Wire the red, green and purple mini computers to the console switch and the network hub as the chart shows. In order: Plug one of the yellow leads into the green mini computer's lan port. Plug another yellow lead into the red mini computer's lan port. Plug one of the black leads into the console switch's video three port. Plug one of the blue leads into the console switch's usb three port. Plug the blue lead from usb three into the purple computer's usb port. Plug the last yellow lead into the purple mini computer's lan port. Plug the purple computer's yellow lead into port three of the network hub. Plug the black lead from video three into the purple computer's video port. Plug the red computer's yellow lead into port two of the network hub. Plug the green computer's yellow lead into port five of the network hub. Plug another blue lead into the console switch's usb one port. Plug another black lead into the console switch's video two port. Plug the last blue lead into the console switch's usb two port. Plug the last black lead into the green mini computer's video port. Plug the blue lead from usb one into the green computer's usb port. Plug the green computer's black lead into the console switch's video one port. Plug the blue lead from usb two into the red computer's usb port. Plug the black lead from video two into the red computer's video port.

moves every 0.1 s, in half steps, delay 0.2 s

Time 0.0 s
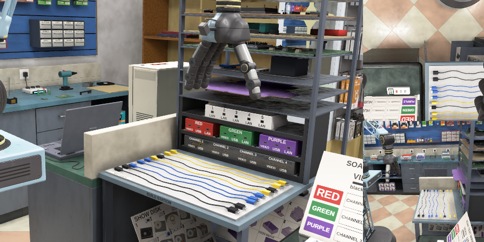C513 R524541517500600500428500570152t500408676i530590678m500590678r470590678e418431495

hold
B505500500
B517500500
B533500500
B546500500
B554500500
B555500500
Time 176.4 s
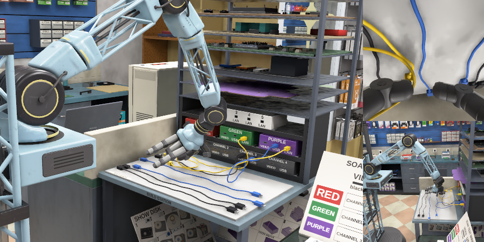C513 R495635655452581534428486432023t500475658i530625657m500521660r470625657e481482587

R493512519489498483500
R496516526t500502499
R507516526
R513514522
R511506515t500500499
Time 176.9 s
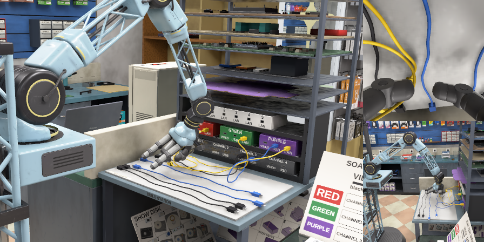C513 R493638660463589525428490431022t500477658i530625657m500521660r470625657e473482594

Rt500499500
hold
hold
hold
hold
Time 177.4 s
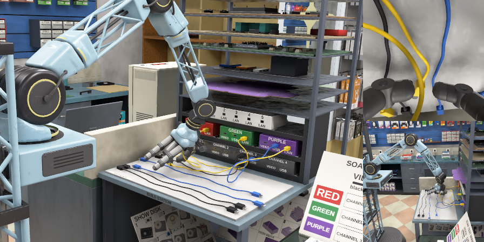C513 R495639662463589525428490431022t500477658i530625657m500521660r470625657e473484596

R514484490t500496500m500503500
R531470482t500498500m500502500
R542458473t500495500m500505500
R541454471t500493500m500507500
R534448472m500507500
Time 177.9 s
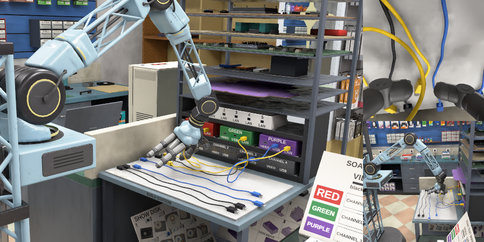C513 R499635660463590525428490431026t500474658i530625657m500523660r470625657e473482594

R524444475
R513436483e489462472
R500432494t500502500m500498500
R483434511m500497500
R467442526t500504501m500498500
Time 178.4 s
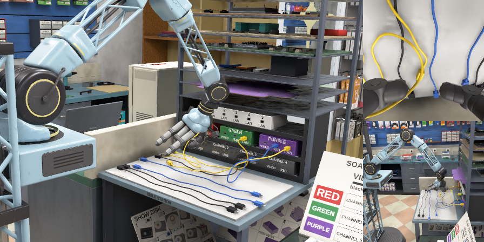C513 R505619654463589526428490431039t500468658i530625657m500530660r470625657e471472586

R446462546t500505501m500496500
R430484559t500504500m500495500
R424518565t500503500m500495500
R429546563t500503500m500496500
R451574545m500497500e506542541
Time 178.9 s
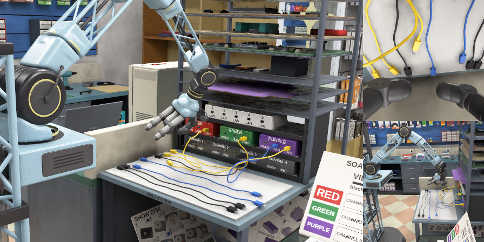C513 R491612666463590525428490431028t500473658i530625657m500524660r470625657e461467590

R475586527t500502498i500498502m500494497r500499501e523552535
R499584504t500500499i500499500m500499500r500500499
R515574489t500500499m500498499
R532556473t500501500i500501499m500502501
R541540464r500505496
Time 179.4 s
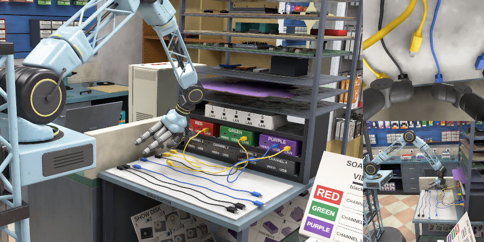C513 R485632671463590525428489431022t500475657i530623658m500520659r470622660e465480598

R544526459r500505496
R538516463
R521508478
R507504492
R500500500
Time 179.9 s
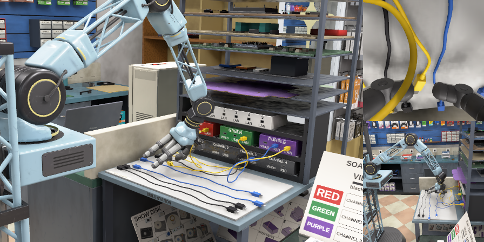C513 R495638663463589525428490431022t500476657i530625657m500521660r470625657e472484596

hold
hold
hold
R499504497500502500500
R500510496500504500500
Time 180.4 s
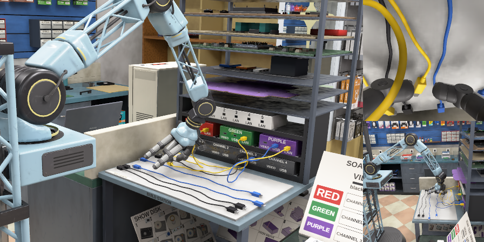C513 R495638663463589525428490431022t500476657i530625657m500521660r470625657e472484596

R498516499500504500500
R495518507
R492514510
R490510509
R490504509
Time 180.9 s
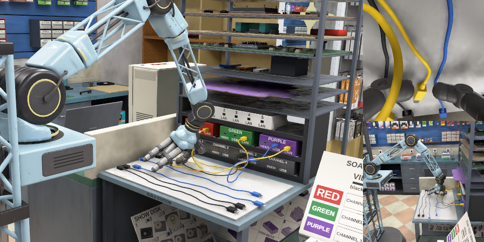C513 R494642664464589526427490433022t500476657i530625657m500521660r470625657e473486597

R493502508
hold
R500502500
Rt500501500m500499500
R500500500t500505500m500496500
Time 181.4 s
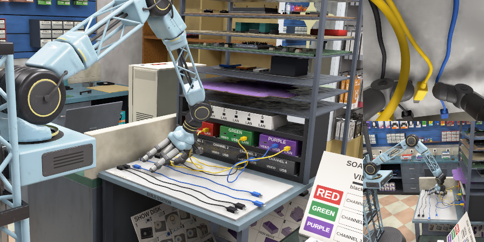C513 R492643665464589526427490433022t500476657i530625657m500521660r470625657e472487598

hold
Rm500496500
Rt500503500m500496500
Rt500503500m500496500
Rt500503500m500496500
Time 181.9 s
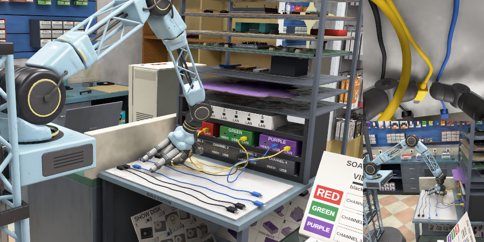C513 R492643665464589526427490433013t500481658i530625657m500517660r470625657e472487598

Rt500499500m500496500
Rt500500499i500499501m500498499r500499501
Ri500494505r500496503
Rt500503499i500493506m500498499r500494505
Ri500493506r500494505
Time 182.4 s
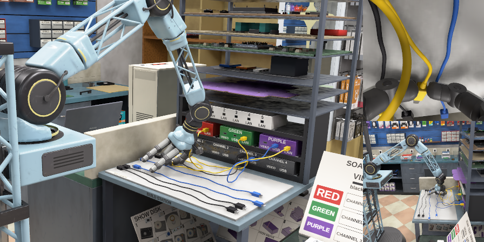C513 R492643665464589526427490433010t500481658i530624658m500514660r470624658e472487598

Ri500492506r500492506
Rt500502499r500493505
Rr500494504
Ri500496503r500496503
Rt500503499i500497502m500496498
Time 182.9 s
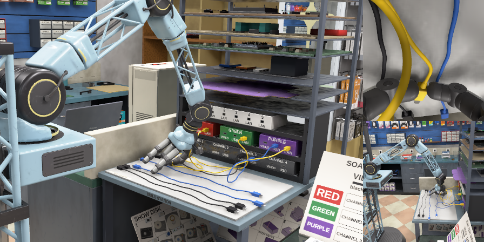C513 R492643665464589526426490433009t500482658i530614665m500514660r470613666e472487598

R500498500t500505497i500496503m500492496r500497502
R500496500t500508496i500494504m500487493r500494504
R499488502t500509495i500492505m500487493r500492505e501492492
R497476503t500508496i500492505m500489494r500492505
R493456502t500506497i500492505m500490495r500492504
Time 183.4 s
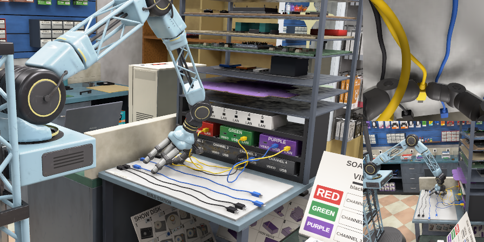C513 R492642665464589526427490433007t500483658i530610668m500513659r470607670e472486598

R489436502t500504498i500492505m500494497r500494503
R487418499r500495503
R491412496t500505498i500496502m500493497r500495502
R493428495
R499448497t500506497m500491496r500498501
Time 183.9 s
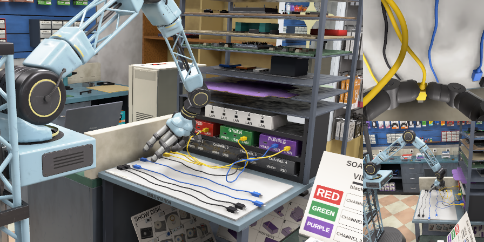C513 R490627665464590526426490433007t500483658i530600675m500513660r470599675e467477594

R504454500501502498500i500499500m500490495r500499500
R507446498502506494500t500505497i500498501m500492496e480462473
R504444495505512487500t500504498i500497501m500494497
R505450493508516479500i500497501
R504456491509520476500
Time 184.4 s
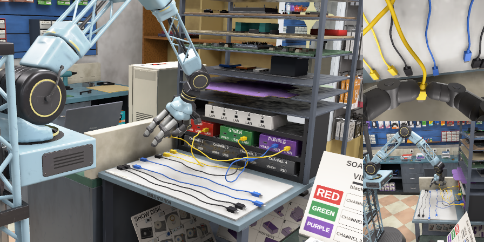C513 R491611664470591530423495436007t500483658i530597676m500513660r470595676e458463586

R506458490510522474500t500505497m500492496
R507462488509522471500t500506497m500491495
R508468486507522471500t500507496m500489494
R508472486507522471500m500488493
R510474485507522471500t500509495m500487492
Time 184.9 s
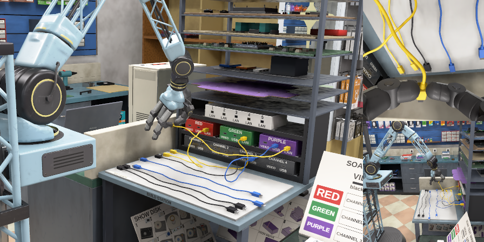C513 R493601662498591540414519452007t500483658i530594676m500513660r470595676e446450577

R511480483505522470500m500486492
R511484483505520470500
R511488483503520469500m500485492
R516494480503520469500
R515498482502520467500
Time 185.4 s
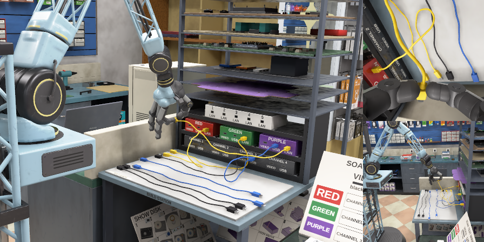C513 R496596658526586543415541469007t500483658i530595676m500513660r470595676e438444572

R518504481502520467500
R518508481499518468500
R522510483499518468500
R524514483498518465500
R528518483498518465500
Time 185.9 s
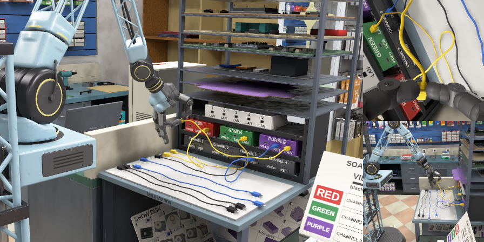C513 R502596653558573537427567484007t500483658i530595676m500513660r470595676e434446576

R530522484498516465500
R532524484496516464500
R535526486496514464500
R538524491496514466500
R543522493496516466500
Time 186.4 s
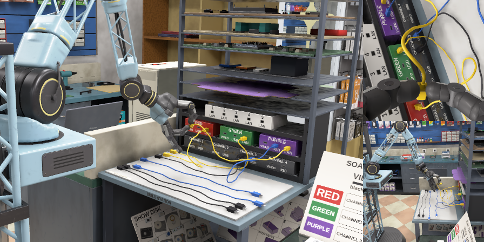C513 R511600648582552525449585492007t500483658i530595676m500513660r470595676e433457593

R548520497495516464500
R552514505496518466500
R559506514498520467500
R565494527498524471500
R568484541498526476500
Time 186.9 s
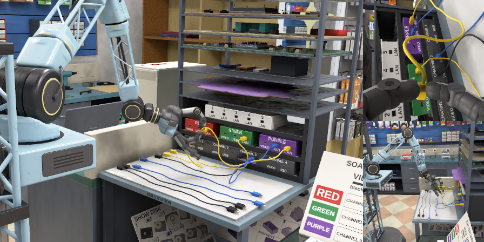C513 R524603647596526510474596494007t500483658i530595676m500513660r470595676e433476611

R565474553501528481500
R560472557501528485500
R551474558502526490500
R544480553502520494500
R535490543
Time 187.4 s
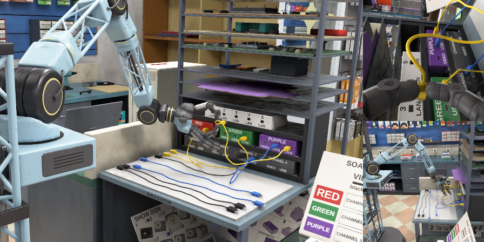C513 R540597659598511486488599498007t500483658i530595676m500513660r470595676e436491620

R527498532t500508495m500488493e521524508
R514502518500500500500t500507496m500489494r500499501
Rt500505497i500499500m500493496
hold
hold
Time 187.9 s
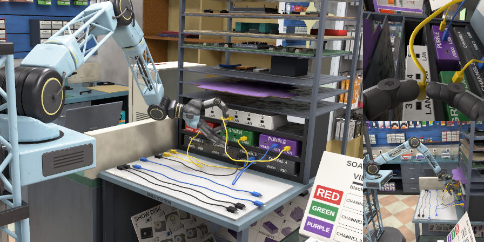C513 R546596666598511481489599500007t500483658i530594676m500513660r470594676e440496622

Ri500501500
hold
R500500500501498498500
R504500506501496498500
R510502512501494496500
R514502514503492497500
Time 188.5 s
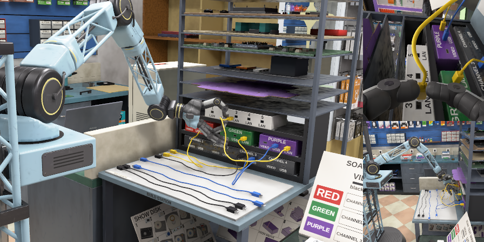C513 R546596667598510482490599500007t500483658i530595676m500513660r470594677e439497622

R512502513503492497500
R509498510
R506500507
R504500506
R505500504
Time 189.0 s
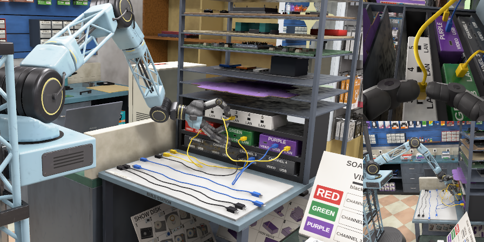C513 R548596670599508487492600501007t500483658i530595676m500513660r470594677e440498623

R505498504
R505500504
hold
hold
Rm500491495r500501499
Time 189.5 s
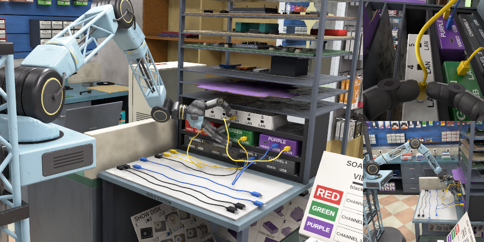C513 R549596671599508487492600501007t500483658i530595676m500513660r470594677e440499623

Rt500506497m500490495
hold
R503498503500498500500t500508496m500488493
R506498507499494502500t500509495m500486492
R507496509497490503500
R507496509497486503500t500511494m500483490
R507498509497486503500t500512493m500481488
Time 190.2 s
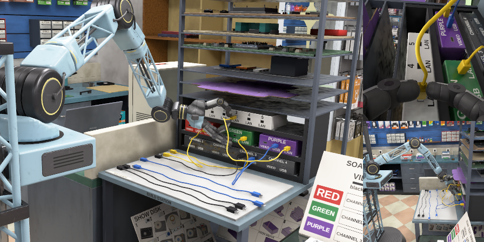C513 R550596672599508490492600501007t500483658i530595676m500513660r470595676e440498622

R508498512499486504500t500514492m500478486
R510498512499490504500t500515490m500476484
R513500511499492502500t500517489m500474482
R516500515
R516500515
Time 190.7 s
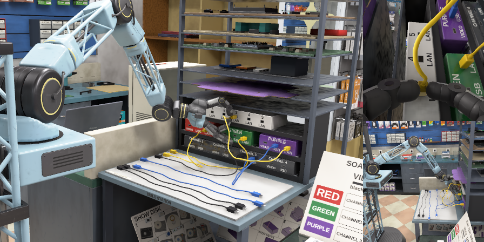C513 R550595673599511500489599498007t500484658i530595676m500513660r470595676e440495621

R512500513r500499501
R512500513500500500500
hold
hold
R506500507
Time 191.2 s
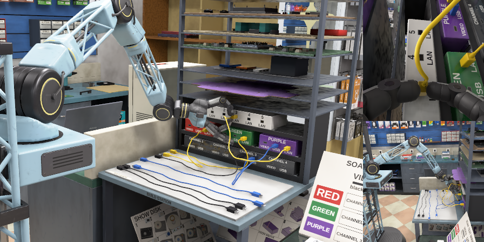C513 R551595674599512501488599497007t500484658i530595676m500514660r470595676e440494620

R502500501500500500500t500513493m500479488
R500500500t500504498m500492497
Rt500499500m500499500
Rm500501500
Rt500499500r500501500
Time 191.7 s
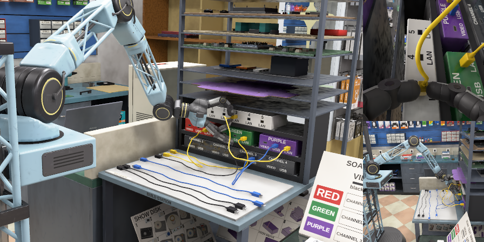C513 R551595674599512501488599497007t500484658i530595676m500513661r470595676e440494620

Rt500498500m500502500
Rt500497500m500502500
Rm500502500
Rt500499500r500500499
R496500494t500499500m500503500
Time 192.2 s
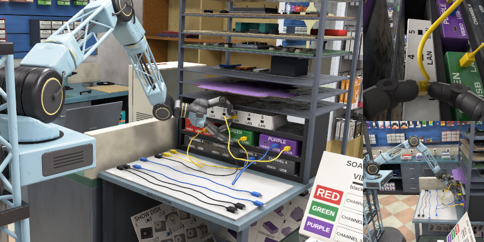C513 R551595674599512501488599497012t500481658i530595676m500516660r470596676e440494620

R489500489
R480500484t500496500i500511494m500505500r500511494
R476500478i500517491r500519489
R471498474t500496500i500517490r500518489e492482493
R470498472i500516489r500514491
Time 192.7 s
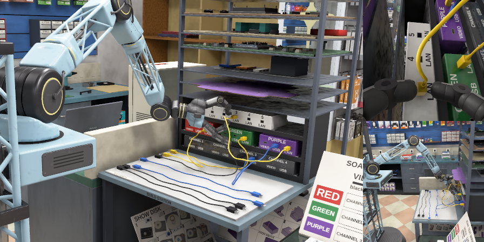C513 R548596671599512501488599497019t500478658i530603672m500521661r470604671e438492620

R479498481i500514489r500510493
Ri500511491r500507495
Ri500507495r500506495
Ri500504497r500505496
R497500497r500504497
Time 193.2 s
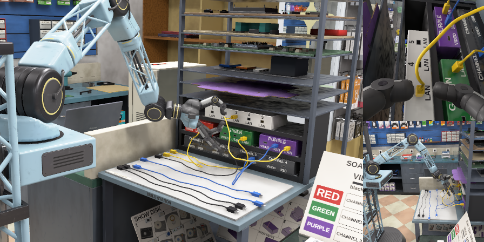C513 R543595668599512501488599497023t500476658i530623658m500522661r470620660e437489619

R482498485r500503498
R468496471i500502498
R456492459
R451490455500502500500
R449488459504506501500
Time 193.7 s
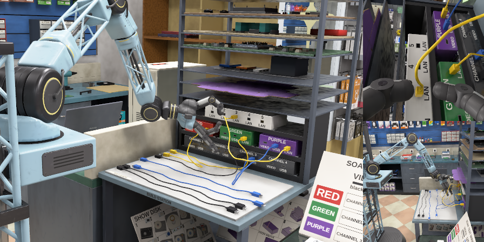C513 R537594662599512502488599497023t500476658i530622659m500522661r470625657e433486618

R449484466510510506500
R455482472517518511500
R459478478522522515500
R463476484524524516500
R462476488526524516500
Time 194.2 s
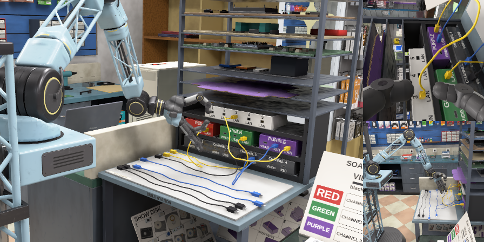C513 R525591654598519493482598509023t500476658i530623659m500522661r470625657e428476612

R465480491525526518500e508464467
R468484494525526518500
R473492498526524516500
R473498503526524516500
R474506507526524516500
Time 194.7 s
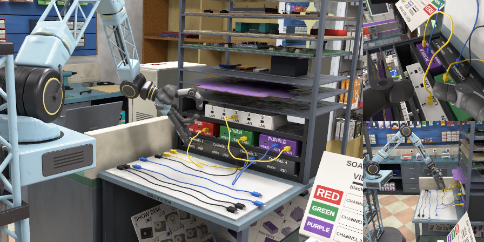C513 R516586651591536480473589535023t500476658i530623659m500522661r470625657e429466604

R479512511525524518500
R478518513525524518500
R481520516526524516500
R481522516526522516500
R483522517525522518500
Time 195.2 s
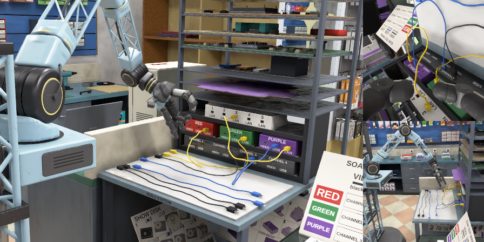C513 R509590654579554472471574560023t500476658i530623659m500522661r470625657e432465602

R481522516525522518500
R482520514525522518500
R482518514525520518500
R482514514527520519500
R482514514527520519500
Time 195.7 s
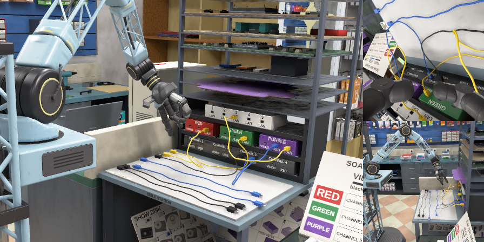C513 R504596658564571472475554580023t500476658i530623659m500522661r470625657e437464599

R484514515527522519500
R484514515525522518500
R487512512523518517500
R491508507517512513500
R497502501
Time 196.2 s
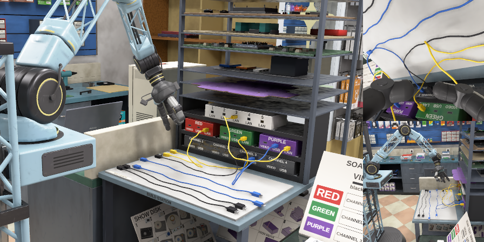C513 R499600662548586480485531594023t500476658i530623659m500522661r470625657e442462595

hold
hold
R494506504510506508500
R488514510520516516500
R486516514524520520500
